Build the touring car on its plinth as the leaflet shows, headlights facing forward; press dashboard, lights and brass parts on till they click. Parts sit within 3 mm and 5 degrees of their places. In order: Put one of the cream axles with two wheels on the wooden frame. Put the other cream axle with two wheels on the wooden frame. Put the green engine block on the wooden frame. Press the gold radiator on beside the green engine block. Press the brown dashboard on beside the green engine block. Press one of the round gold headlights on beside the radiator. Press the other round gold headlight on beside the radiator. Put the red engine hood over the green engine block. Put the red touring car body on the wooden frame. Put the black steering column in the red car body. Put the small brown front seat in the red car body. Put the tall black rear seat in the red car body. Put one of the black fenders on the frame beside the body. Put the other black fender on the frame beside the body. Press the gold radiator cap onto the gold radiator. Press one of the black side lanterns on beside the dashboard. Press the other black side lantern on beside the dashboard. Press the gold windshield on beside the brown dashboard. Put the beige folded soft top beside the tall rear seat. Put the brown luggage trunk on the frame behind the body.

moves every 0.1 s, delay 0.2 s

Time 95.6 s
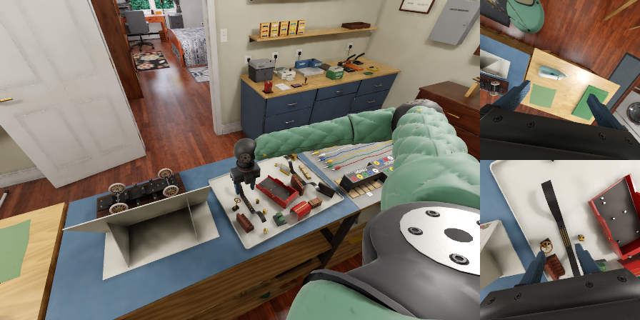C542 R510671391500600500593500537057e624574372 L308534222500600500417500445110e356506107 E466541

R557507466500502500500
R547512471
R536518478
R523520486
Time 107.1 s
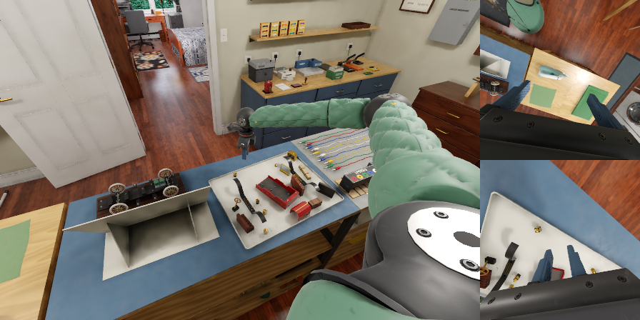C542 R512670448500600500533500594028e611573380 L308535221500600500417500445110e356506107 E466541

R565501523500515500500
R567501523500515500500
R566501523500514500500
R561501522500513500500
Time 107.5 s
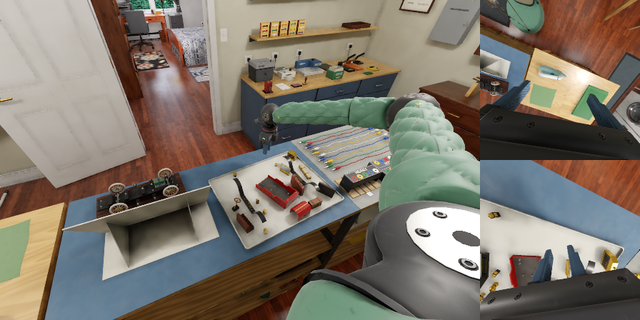C542 R539671458500600499553501585028e623571374 L308534222500600500417500445110e356506107 E466541

R554504519501512500500
R544507515501510500500e502500498
R532511510500507499500
R519511506500505499500
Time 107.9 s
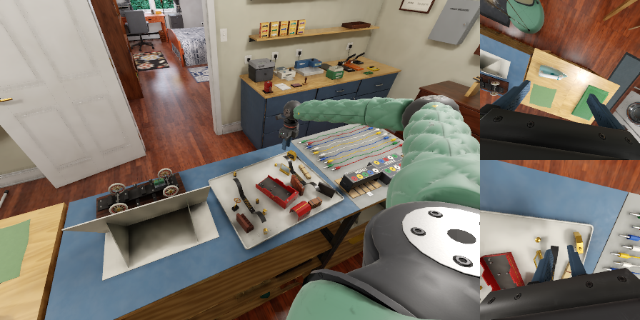C542 R565672468499600499569501573028e630570369 L308534222500600499417500445110e355506107 E466541

R508507502
hold
hold
hold
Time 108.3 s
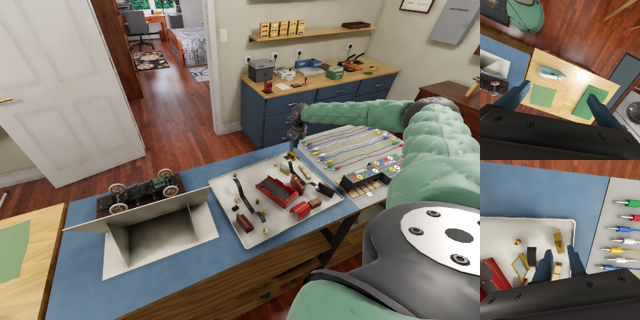C542 R575677471500600499574501567028e629571369 L308535222500600499417500445110e355506107 E466541

R500498499
hold
R499503499
R499511499500499500500
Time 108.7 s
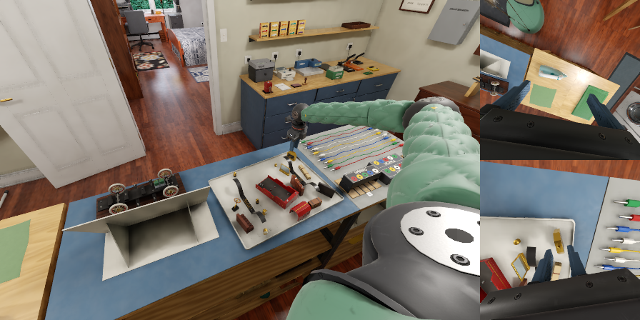C542 R575677471500600500574500567028e630571369 L308535222500600499417500445110e355506107 E466541

R499519499
R499524499
R499522498
R500514499501500500500
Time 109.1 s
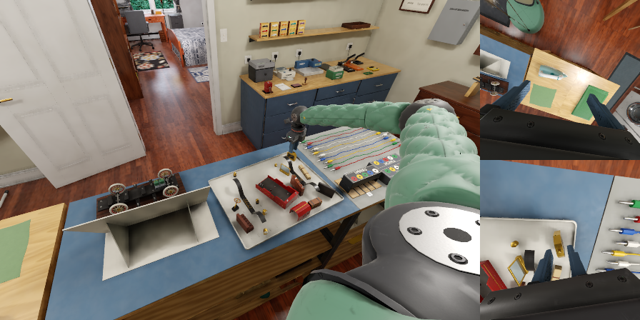C542 R575682471500600499574500568028e628573370 L308535222500600499417500445110e355506107 E466541

R501507499
hold
hold
R500498499500500500472
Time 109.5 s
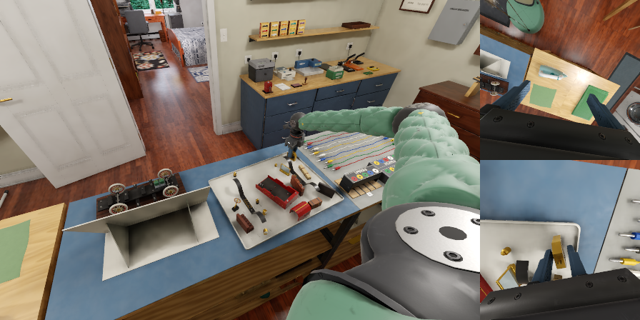C542 R574689471500600500574500568028e626576370 L308535222500600499417500445110e355506106 E466541

R500498499
hold
hold
hold
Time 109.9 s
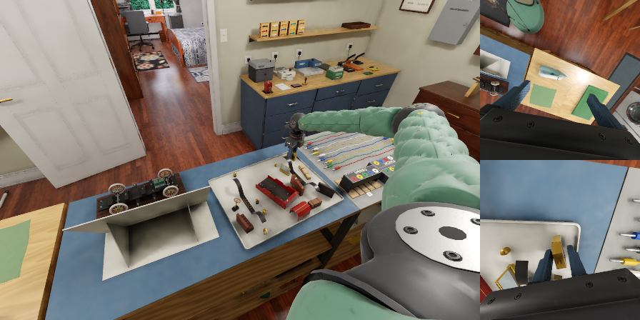C542 R574689471500600500574500568020e626576371 L308535222500600499417500445110e355506107 E466541

hold
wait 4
R499498498
R498498498
hold
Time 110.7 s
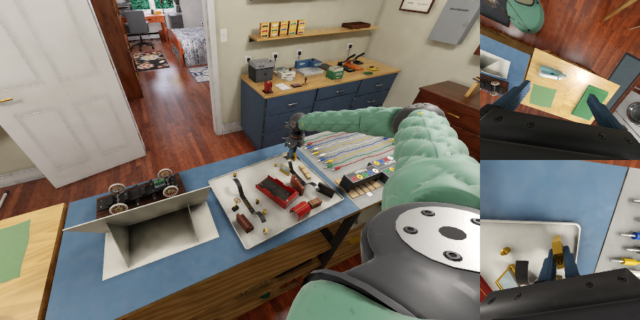C542 R574689471500600500574500568014e626576370 L308535222500600499417500445110e355506107 E466541

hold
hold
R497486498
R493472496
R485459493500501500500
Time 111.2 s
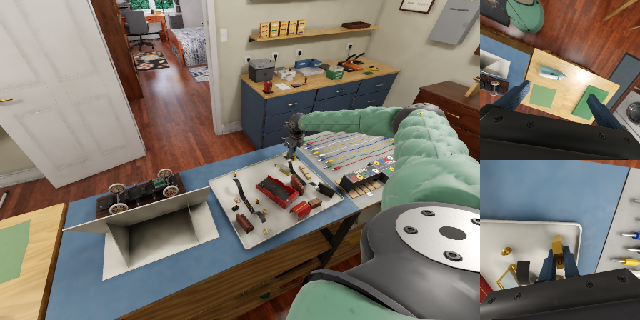C542 R574689471500600500574500568014e626576370 L308535222500600499417500445110e355506107 E466541

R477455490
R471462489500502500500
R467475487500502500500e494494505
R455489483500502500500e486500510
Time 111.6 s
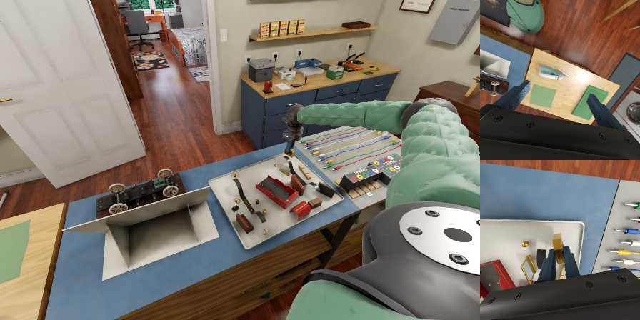C542 R568675468500600500574500567015e629571369 L308534222500600499417500445110e355506107 E466541

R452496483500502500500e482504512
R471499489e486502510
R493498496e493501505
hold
